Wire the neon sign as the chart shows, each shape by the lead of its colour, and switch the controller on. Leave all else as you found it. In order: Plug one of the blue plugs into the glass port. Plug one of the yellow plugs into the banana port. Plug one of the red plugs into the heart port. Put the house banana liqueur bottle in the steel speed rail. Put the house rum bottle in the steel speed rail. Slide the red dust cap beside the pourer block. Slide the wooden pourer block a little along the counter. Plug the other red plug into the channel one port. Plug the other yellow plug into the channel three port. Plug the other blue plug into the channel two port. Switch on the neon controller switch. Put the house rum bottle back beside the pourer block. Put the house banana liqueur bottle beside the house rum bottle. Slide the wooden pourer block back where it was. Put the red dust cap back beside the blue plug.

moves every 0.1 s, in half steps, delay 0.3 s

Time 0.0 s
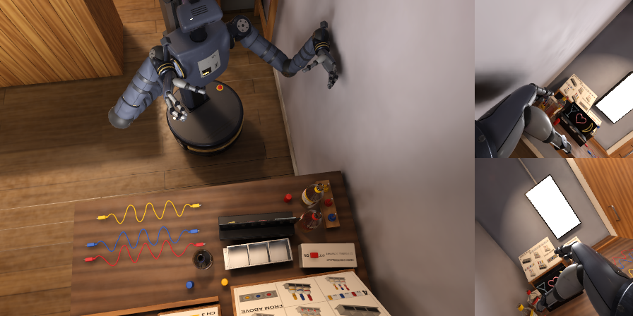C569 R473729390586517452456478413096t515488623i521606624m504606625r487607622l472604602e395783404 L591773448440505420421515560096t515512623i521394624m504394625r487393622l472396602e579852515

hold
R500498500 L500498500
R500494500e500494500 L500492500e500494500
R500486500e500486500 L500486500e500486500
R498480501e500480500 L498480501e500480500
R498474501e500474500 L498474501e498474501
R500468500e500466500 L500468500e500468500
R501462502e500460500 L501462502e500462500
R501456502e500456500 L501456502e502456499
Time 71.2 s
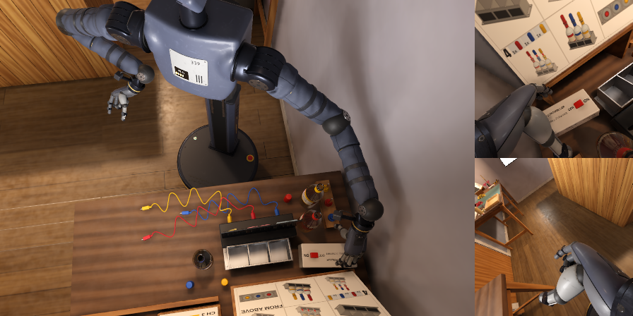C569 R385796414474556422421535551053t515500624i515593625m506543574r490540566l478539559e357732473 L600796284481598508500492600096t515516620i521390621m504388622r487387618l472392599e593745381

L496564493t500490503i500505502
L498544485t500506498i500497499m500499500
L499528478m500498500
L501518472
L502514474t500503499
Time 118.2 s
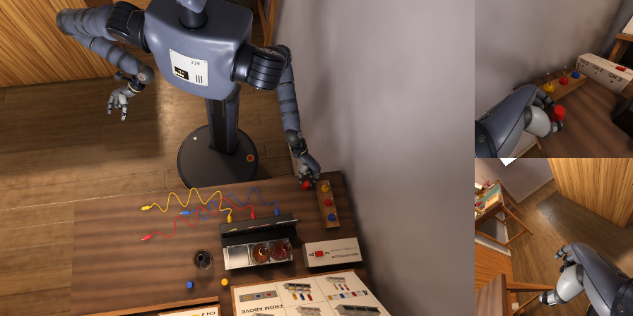C569 R385796413474556422421535551053t515500624i515593625m506543574r490540566l478539559e357732473 L585827350486577437402500522014t515473625i515432626m506455564r490458558l478459552e550754455

Lm500500506r500501503l501502503
Li500499500m500500505r500500502l500500504
Lm500501504r500500502
Lm500501503r500500502l500500503
Lr500500502
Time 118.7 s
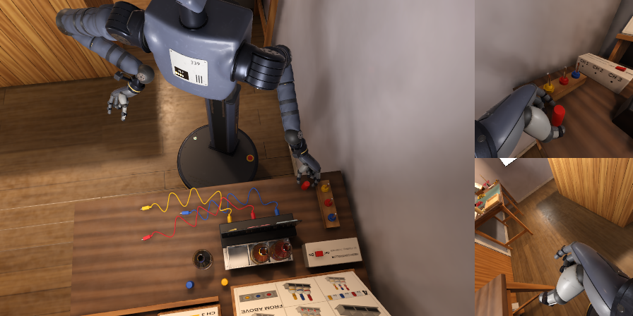C569 R385796413474556422421535551053t515500624i515593625m506543574r490540566l478539559e357732473 L585827350486577437402500522030t514484625i515423625m506456570r490459561l479461555e550754455

Lr500500502
L501500502l500500501
L503498510r500501501e503492505
L505496520r500501501e507484512
L510494534500498500500r500501501e506476519
L516494546502494499500t501503500i500496500e505472525
L530498545504482503500t501512500i500488500e504478519
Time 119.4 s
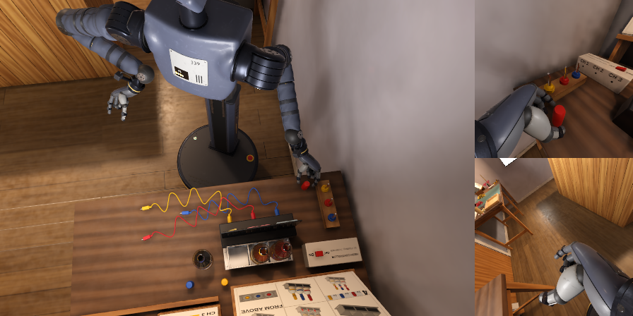C569 R385796413474557422421535551053t515500624i515593625m506543574r490540566l478539559e357732473 L585827351486577437402500522030t514484625i515423626m506457574r490459565l478461560e550753455

L541502537505472504500i500488500
L547506522507466505500
L547508510507464505500t500503499
L545510498506470503500
L537512488506480503500
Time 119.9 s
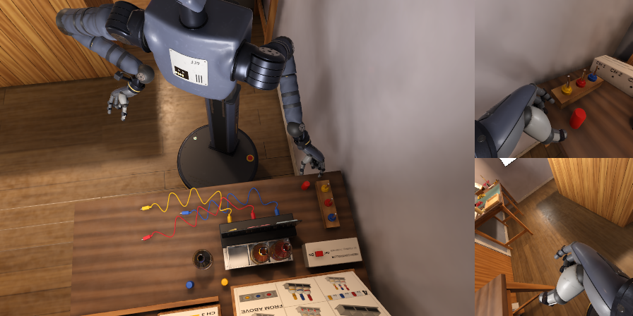C569 R385796414474556422421535551053t515500624i515593625m506543574r490540566l478539559e357732473 L592826361492578438401498510044t515493625i515412626m506457574r490460566l478461560e551748460

L527510483504490503500e525514475
L519508485e520508482
L509504491e509504491
Le503502496
hold
